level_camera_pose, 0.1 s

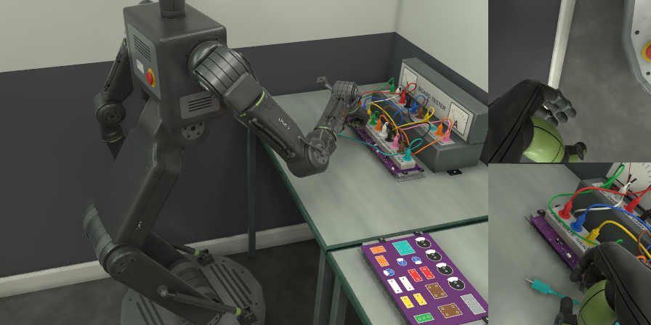R 328 834 1442, -14 98 16, 75 0 66, 12, tips 18 28 107, 17 66 108, 6 44 74, -10 41 66, -21 39 59. L -485 1230 1415, -44 65 -62, -6 -71 -71, 36, tips 15 -21 124, 21 -72 126, 4 -73 125, -12 -73 122, -27 -75 109. Base. Camera 1668, 0 55 83, 100 1 0
R582708611486598516575500566012t500500500i500500500m500500500r500500500l500500500 L379807604456565438494429429036t500500500i500500500m500500500r500500500l500500500 B500500500

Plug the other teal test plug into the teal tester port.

R581709612486598516575500566012t499499500l501500500 L379807604456565438494429429037m500499500l500499500
